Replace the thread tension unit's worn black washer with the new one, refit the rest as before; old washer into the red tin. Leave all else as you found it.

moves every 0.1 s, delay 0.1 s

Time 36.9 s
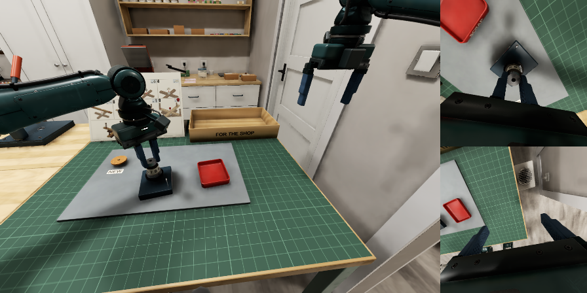C532 R568532359500600500599500511110e598497293 L452570345500600500440500420025e397524293

L499499500499446500500
L499499500500445500500
L499499500500445500500e500493498
L499499500499444500500
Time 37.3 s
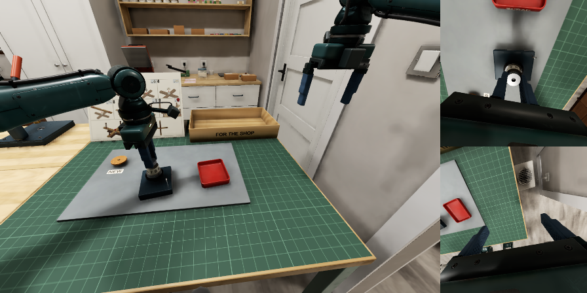C532 R568532359500600500599500511110e598497293 L452570345500600500518500402025e397523293

L499499500499445500500
L499499500499445500500e501492498
L499498500499445500500
L499498500499444500500
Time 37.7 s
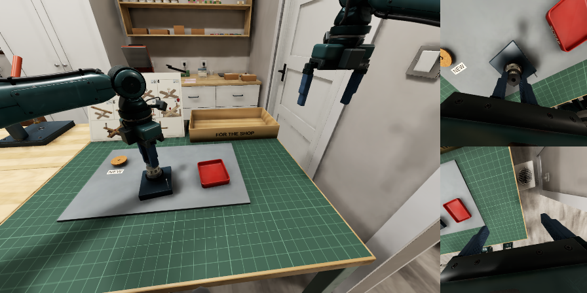C532 R568532359500600500599500511110e598497293 L452570345500600500585500448025e398520292

L499498500500445500500e502492498
L500498500500445500500
L500498500500445500500
L500498500500445500500e502490497
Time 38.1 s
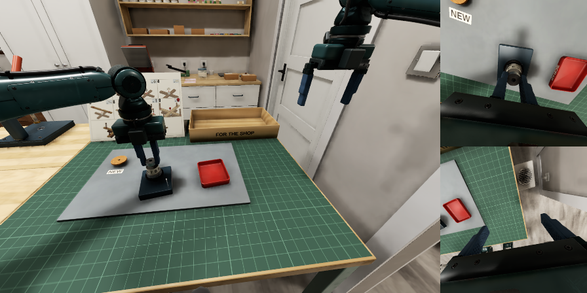C532 R568532359500600500599500511110e598497293 L452570345500600500596500529025e398517292

L500498500500445500500
L500498500500445500500
L500499500500445499500e502491497
L500499500500445499500
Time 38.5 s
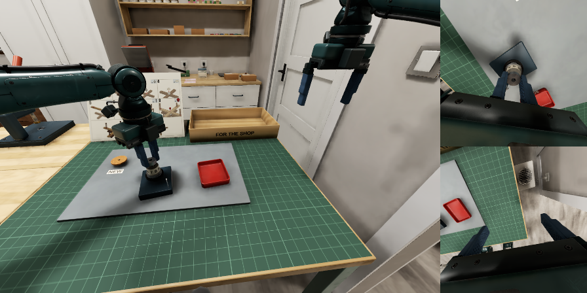C532 R568532359500600500599500511110e598497293 L451570345500600500542500591025e399514291

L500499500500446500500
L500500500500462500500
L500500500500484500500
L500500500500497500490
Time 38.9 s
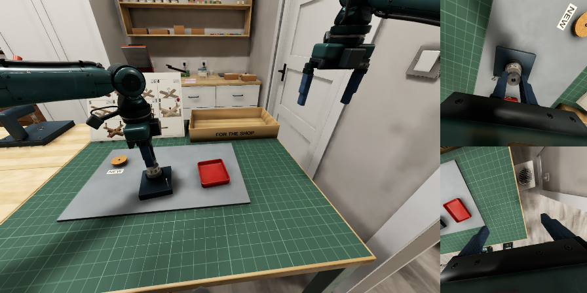C532 R568532359500600500599500511110e598497293 L451569345500600500470500595025e400511290

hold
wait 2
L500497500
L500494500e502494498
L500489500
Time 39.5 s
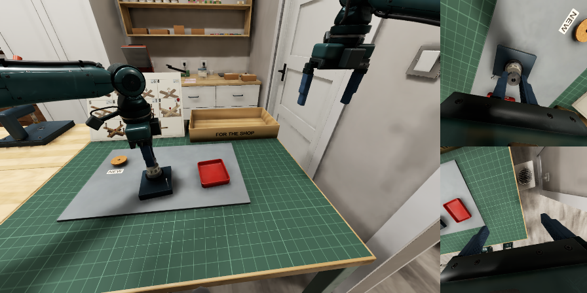C532 R568532359500600500599500511110e598497293 L451569345500600500468500595025e400510290

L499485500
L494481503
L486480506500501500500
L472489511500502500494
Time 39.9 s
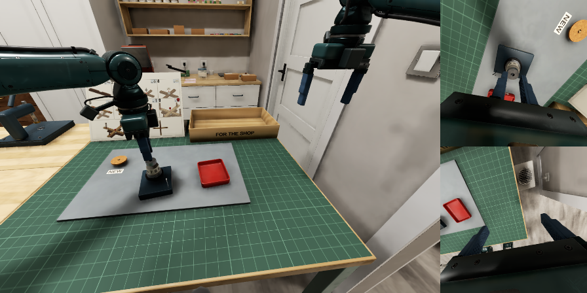C532 R568532359500600500599500511110e598497293 L450563346500600500468500595023e401507289

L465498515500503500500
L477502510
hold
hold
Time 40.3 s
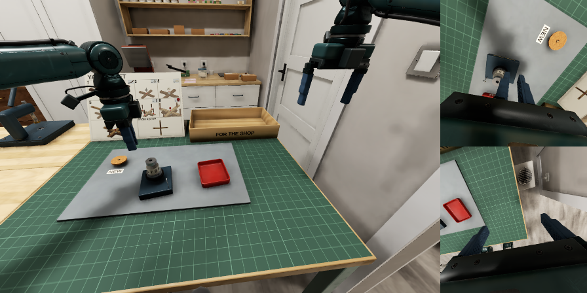C532 R568532359500600500599500511110e598497293 L439560350501600500471500596017e398509287

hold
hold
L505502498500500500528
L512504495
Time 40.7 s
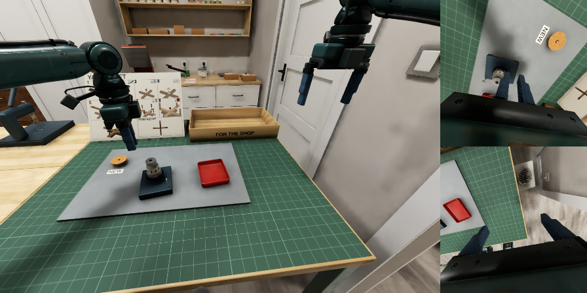C532 R568532359500600500599500511110e598497293 L439560350500600500471500596017e398509287

L521506491
L528510488500500500506
L524515490
L515518494
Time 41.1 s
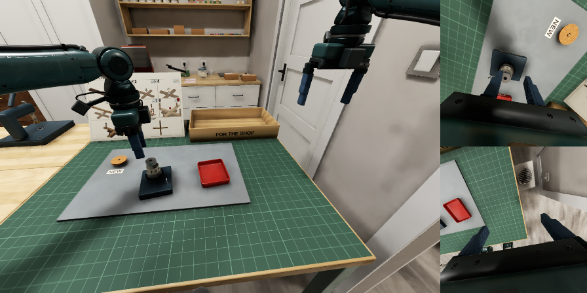C532 R568532359500600500599500511110e598497293 L447563347500600500471500596045e400509289

L506517497
L502512499
L500506500
hold
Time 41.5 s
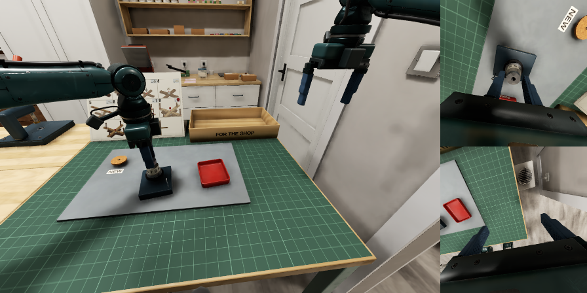C532 R568532359500600500599500511110e598497293 L452569345500600500471500596038e400511290

hold
L500500500500500500479
hold
hold
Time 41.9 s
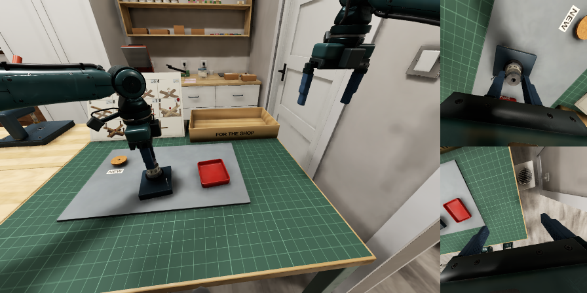C532 R568532359500600500599500511110e598497293 L451570345500600500471500596032e400512290

hold
hold
L500498500
L500497501
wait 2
L500500500
hold
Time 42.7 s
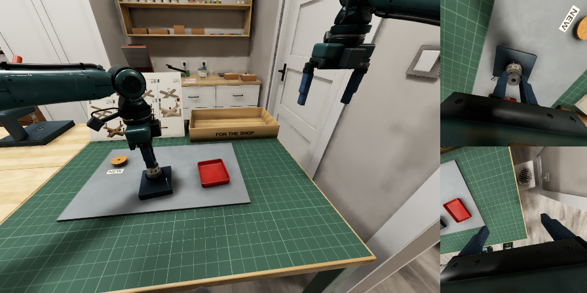C532 R568532359500600500599500511110e598497293 L452570345500600500471500596025e400512290

hold
hold
L500500500500500500510
hold
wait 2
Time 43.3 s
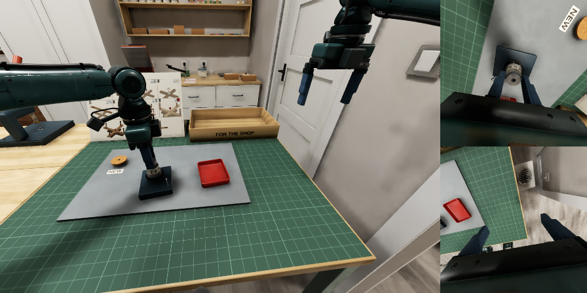C532 R568532359500600500599500511110e598497293 L451570345500600500471500596035e400512290

L500500500500509500500
L500498500500530500500
L499498500500548500500
L500499500500554500500e499506502
